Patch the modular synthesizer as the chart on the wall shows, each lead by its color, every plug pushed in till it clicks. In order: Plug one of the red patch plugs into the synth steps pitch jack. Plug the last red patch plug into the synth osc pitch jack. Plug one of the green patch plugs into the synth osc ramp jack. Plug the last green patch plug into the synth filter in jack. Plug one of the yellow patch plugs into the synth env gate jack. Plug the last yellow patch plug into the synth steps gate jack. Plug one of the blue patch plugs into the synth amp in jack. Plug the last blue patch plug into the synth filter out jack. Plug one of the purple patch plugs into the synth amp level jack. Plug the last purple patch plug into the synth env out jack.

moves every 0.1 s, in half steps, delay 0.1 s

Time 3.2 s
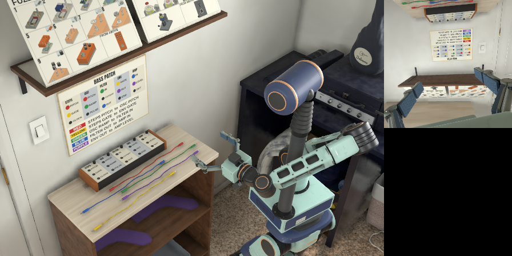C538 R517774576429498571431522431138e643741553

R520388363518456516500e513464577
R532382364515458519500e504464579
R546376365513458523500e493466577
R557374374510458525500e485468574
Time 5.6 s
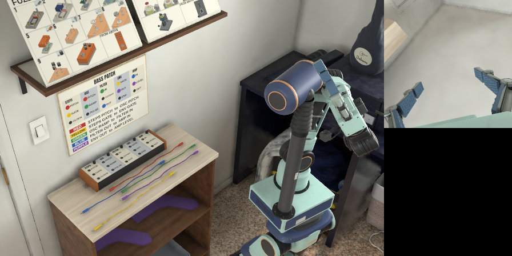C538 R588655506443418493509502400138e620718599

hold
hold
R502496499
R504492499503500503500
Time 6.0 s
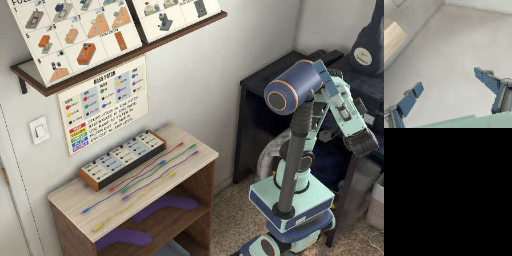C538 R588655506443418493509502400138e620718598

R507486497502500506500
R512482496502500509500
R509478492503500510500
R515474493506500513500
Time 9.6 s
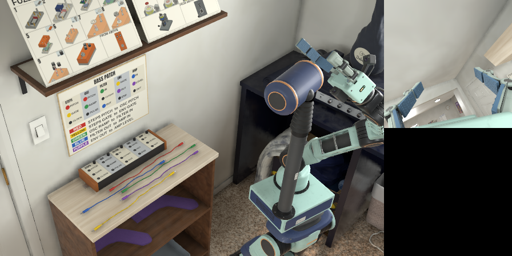C538 R576633511424436507484530594138e655743559

R434548692493548449500e497488515
R421562669498532440500e493480526
R416574645503516436500e488476530
R420580624505504437500e488474533
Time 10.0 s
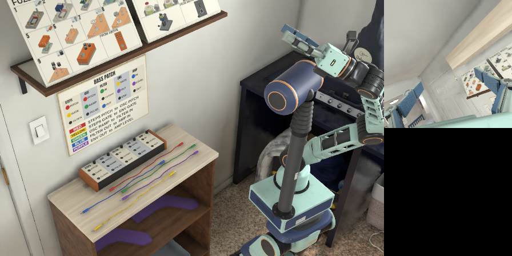C538 R562643544411464529518531593138e655741562

R428584605508494440500e488474536
R435586588510484443500e486474537
R444584574512476444500e483474537
R454578558512468452500e482474535
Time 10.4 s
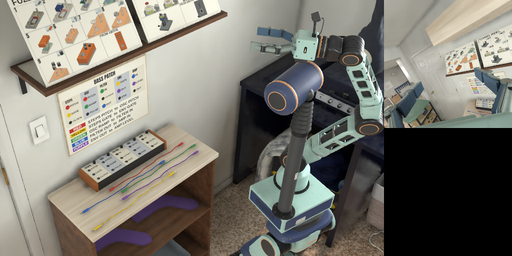C538 R546663568402508519520512597138e652735572

R463574543513460459500e483478537
R470568532511452466500e485478538
R476558527506448475500e482478538
R476556527495446481500e481480541
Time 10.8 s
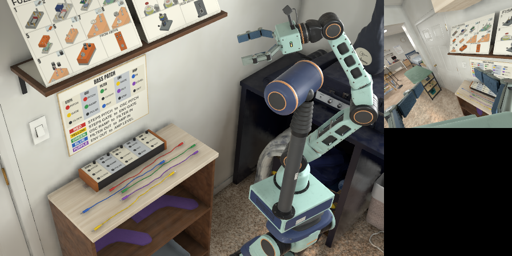C538 R539676576405530493493502600138e650731578

R454580561467458478500e474478541
R420622621432502460500
R407652668414548444500
R425656684415574440500
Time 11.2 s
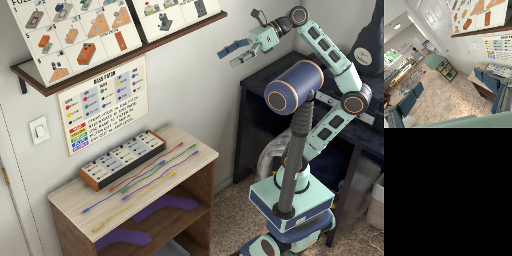C538 R524702601416544469492547588138e642725586

R456658700420588439500
R490664717421596440500
R525672722419600444500
R559674707420602452500
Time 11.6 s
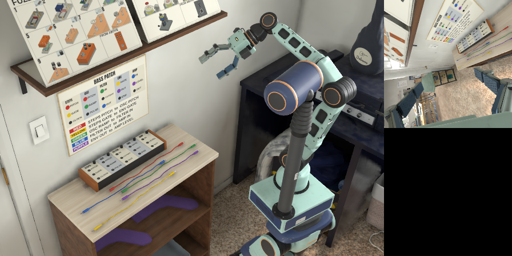C538 R520737645426566488561574526138e625720589

R586674685422602455500
R599668651428596458500
R596664615433588459500
R571654579444572463500
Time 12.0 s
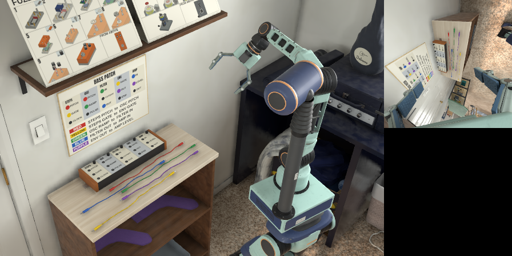C538 R537770677439579492570549448138e614718599

R536646545454552465500
R497628515467528472500e463506571
R469604494476510480500e477510567
R456590481482500487500e487512567
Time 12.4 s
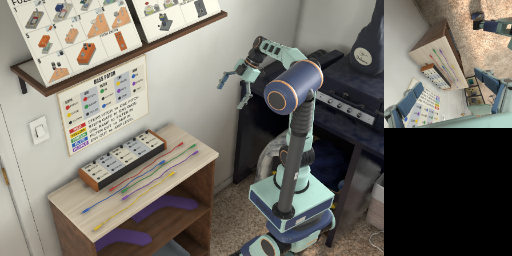C538 R542798684453587483556514418138e604718614

R453574476485496491500e492514560
R452558469486494496500e497514554
R455548467487494500500e503516552
R455542467487494503500e507516551
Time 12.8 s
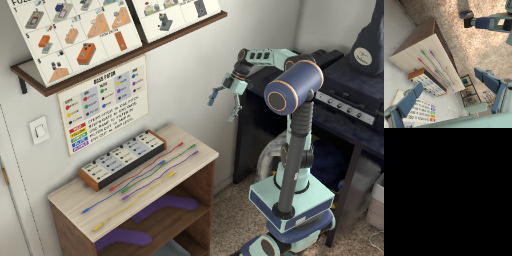C538 R532815678459586470559500419138e602721628

R455532464488496504500e512516550
R455522464487496506500e516518546
R458512464489496509500e520520543
R460502466490498510500e525518541
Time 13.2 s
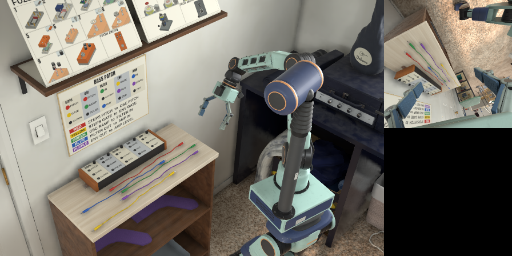C538 R522821671458581460562494422138e605725639

R461494465489498512500e529520539
R462486469490498513500e529520536
R465478472491498515500e533520535
R467470472493498516500e536520532
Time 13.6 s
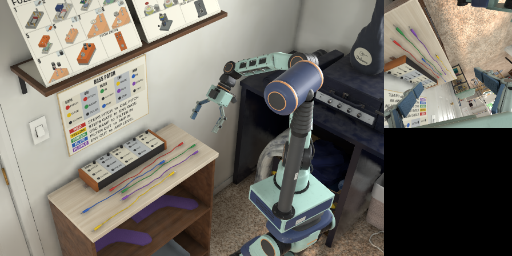C538 R513819664452574453564494423138e610730647

R470464475493500516500e537522529
R472460479493500516500e537522527
R479456484494500515500e537522524
R482454491495502517500e543522522
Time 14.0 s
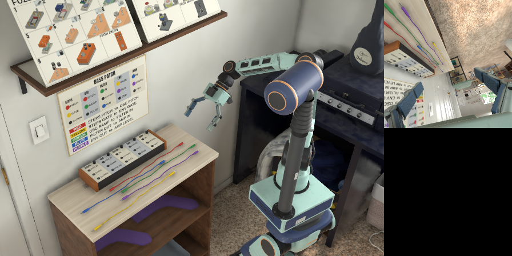C538 R507811658444566450565497424138e618734653

R491454502497504515500e546524519
R503456516496508514500e552526517
R515464531499510511500e554526513
R525478544501512507500e552524510
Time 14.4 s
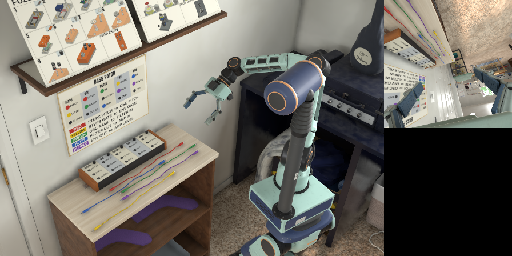C538 R506801660435558451561502421138e627738657

R531492552500514503500e549522507
R539502558500516500500e547520504
R545510559502516499500e543518499
R548518559502516496500e537516495
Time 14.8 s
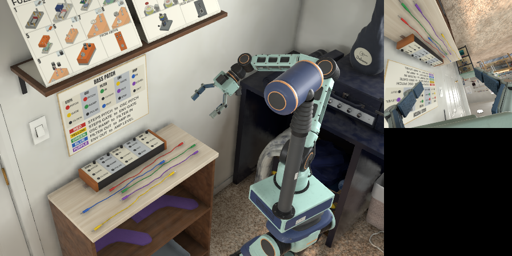C538 R514799672429558460552504415138e638743658

R548520556502514493500e532514495
R546520553502514493500e529512495
R546522550502514493500e528510493
R544522544502514493500e524508491
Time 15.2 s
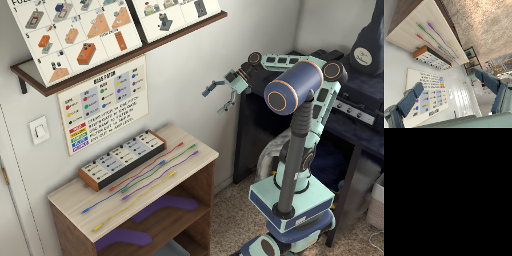C538 R525804684427561468542503409138e646746657

R540518537501512494500e521506491
R535516531501510494500e518506493
R530514527501508494500e513506494
R525512521501506494500e510504497
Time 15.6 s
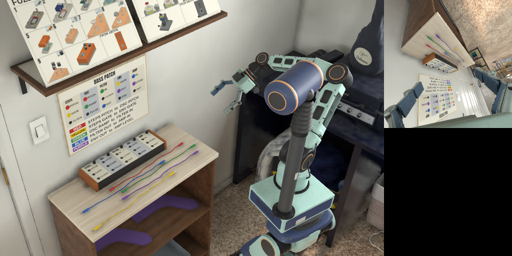C538 R533807692427564475535502406138e651748655

R518510516500504497500
R512506511502504499500
R507502505
R502500499
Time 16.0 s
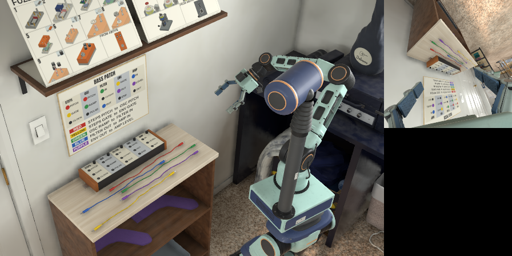C538 R537809695428565477531502405138e653749655

hold
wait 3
B501503501
B501507503
B502511505
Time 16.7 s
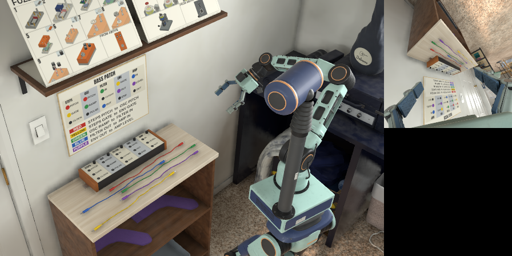C538 R537809695428565477532502405138e653749654

B503516507
B504520509
B504523511
B505526512
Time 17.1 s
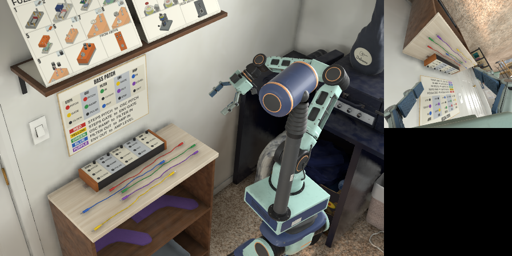C538 R528809691428565476533502406138e646749652

B505529514
B506532515
B506535516
B506536516
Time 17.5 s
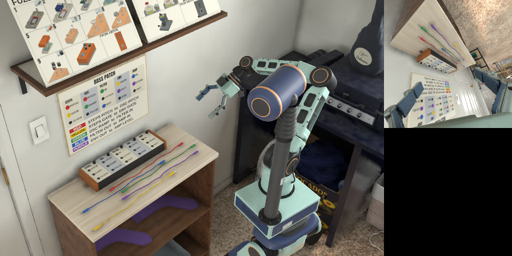C538 R513809683429565473537502407138e632749649

B506537517
B507538518
B507538518
B507539518
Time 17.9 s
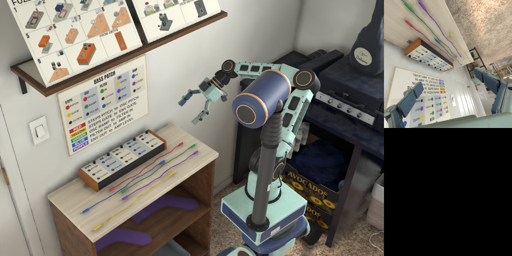C538 R494809671431565470542502409138e614749644

B506537517
B506536516
B506534515
B506533515
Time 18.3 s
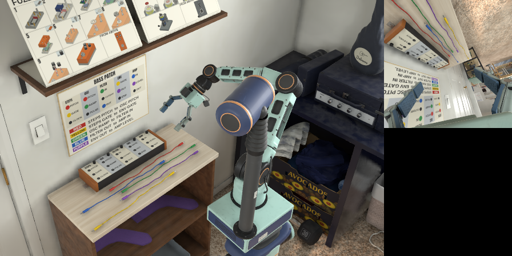C538 R474809658432565466547502412138e596749637

B506529514
B505526512
R501500502 B504523511
B503520509
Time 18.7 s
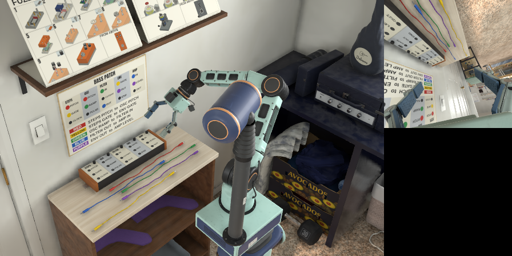C538 R459809648434565463550502414138e582749632

B503516507
B502512505
B502507504
hold
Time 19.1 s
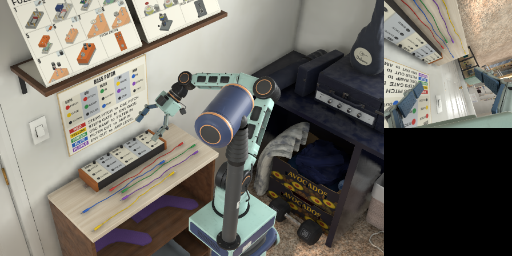C538 R451809641435565462552502415138e574749628

hold
hold
hold
hold
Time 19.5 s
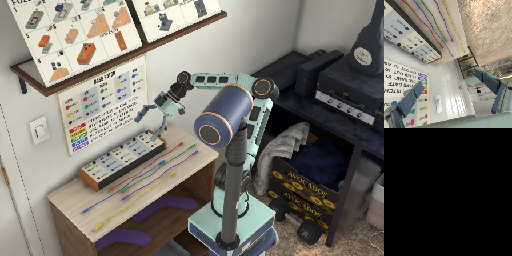C538 R451809641435565461553502415138e574749628

R500502500
R500510500e500510500
R500524500e500524500
R500536500e500536500
R500546500e501542502
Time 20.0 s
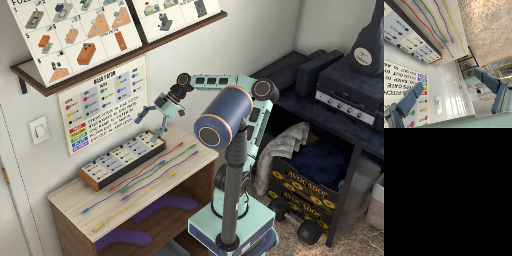C538 R451813641435565462553502415138e574753628

R500552500e499544503
R500546500e500544500
R500542500e500544500
R500542500e500542500
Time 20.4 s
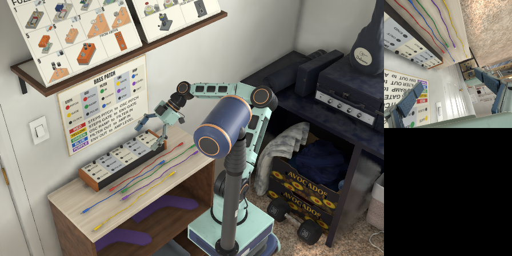C538 R451822641435565461553502415138e574761629

R500544500e500542500
R500542500e500540500
R500540500e500540500
R500540500e500540500
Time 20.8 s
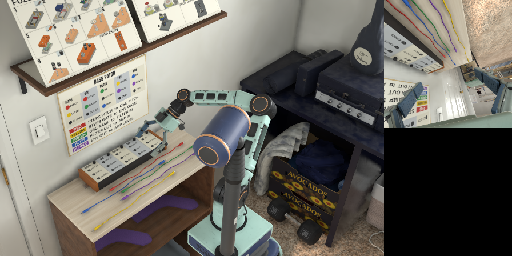C538 R451833641435565462553502415138e574772629

R500538500e500540500
R500540500e500540500
R500538500e499540498
R500540500e499542498
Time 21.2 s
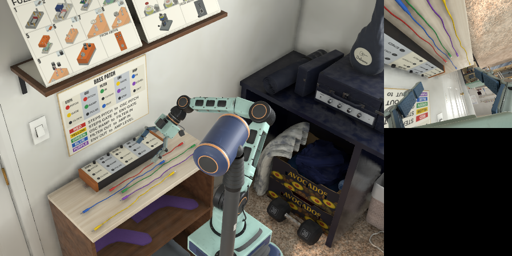C538 R451841641435565461552502415138e574781629

R500538500e501542497
R500530500e501538497
R500514500e501520497
hold
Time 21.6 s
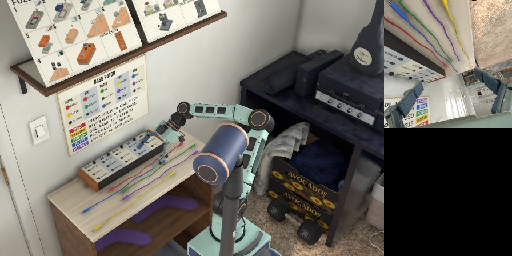C538 R451848641435565461553502415138e574787628

hold
R500502500
hold
hold
R484506494500496500460
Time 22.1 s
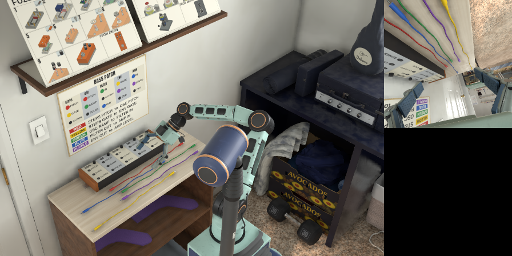C538 R451849641435565461553502415138e574788628

R468510489501494497460
R457512485501492497460
R456512483501490497460
R455512484502490499460
